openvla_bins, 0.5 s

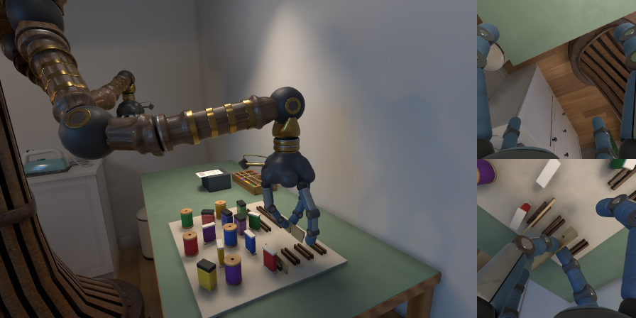R 123 155 617, 6 97 23, 91 -15 38, 0, tips 0 -7 178, 84 0 179, 0 12 179, -84 0 179. L -541 -121 1284, 5 97 24, 70 14 -70, 195, tips 0 110 179, 110 0 179, 0 -110 179, -110 0 179. Base. Camera 409, -5 -97 -24

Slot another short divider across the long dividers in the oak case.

120 84 183 125 82 117 0 128 128 128 128 128 128 128 128 128 128 128 128 128 128 128 128 128 128 255 128 128 128 128 128 128 128 128 128 128 128 128 128 128 128
